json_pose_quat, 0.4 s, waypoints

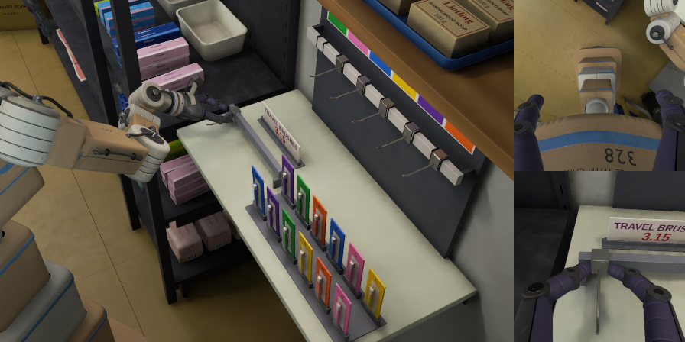R 599 -313 65, 70 -50 -50, -58 -81 0, 19, tips 0 -18 146, 0 17 146. L 283 -26 437, 0 0 -100, 0 -100 0, 126, tips 0 75 146, 0 -74 147. Base. Camera -442 -917 1124, 61 30 -73, 45 -89 1
{"right": {"position": [0.599, -0.313, 0.065], "rotation": [0.153, 0.826, -0.263, 0.473], "gripper": 0.019, "thumb": [0.000, -0.018, 0.146], "index": [0.000, 0.017, 0.146]}, "left": {"position": [0.283, -0.026, 0.437], "rotation": [0.001, -1.000, 0.000, 0.001], "gripper": 0.126, "thumb": [0.000, 0.075, 0.146], "index": [0.000, -0.074, 0.147]}, "base": [0.000, 0.000, 0.000]}

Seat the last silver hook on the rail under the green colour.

{"right": {"position": [0.601, -0.316, 0.049], "rotation": [0.152, 0.826, -0.264, 0.474], "thumb": [0.000, -0.019, 0.146], "index": [0.000, 0.018, 0.147]}}
